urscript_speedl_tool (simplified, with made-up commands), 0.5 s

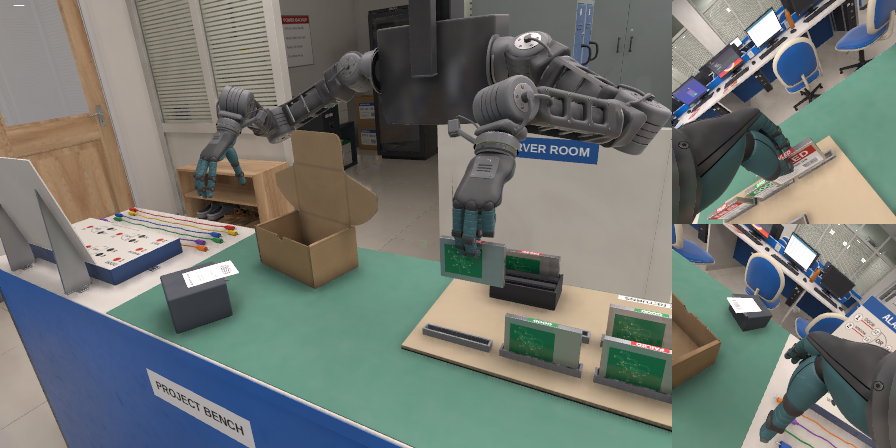R -314 293 1094, 0 100 0, -56 0 -83, 96, tips 15 -12 123, 21 106 124, 4 106 125, -13 107 122. L 180 299 624, 0 100 1, 56 -1 83, 5, tips 15 -37 124, 23 -58 125, 6 -58 125, -10 -42 57. Base. Camera 465, -4 36 93, 99 10 0

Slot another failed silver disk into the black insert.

right: speedl(in_tool([0.000, 0.000, 0.000, 0.00, 0.00, 0.00]), a=5)
right: rq_move(0)
right: set_thumb([0.000, 0.000, 0.000])
right: set_index([0.000, 0.000, 0.000])
right: set_middle([0.000, 0.000, 0.000])
right: set_ring([0.000, 0.000, 0.000])
left: speedl(in_tool([-0.074, 0.211, 0.011, 0.00, 0.00, 0.00]), a=5)
left: rq_move(255)
left: set_thumb([0.000, 0.007, 0.002])
left: set_index([0.002, -0.004, 0.001])
left: set_middle([0.000, -0.002, 0.003])
left: set_ring([-0.002, -0.003, -0.003])
set_base([0.000, 0.000, 0.000])
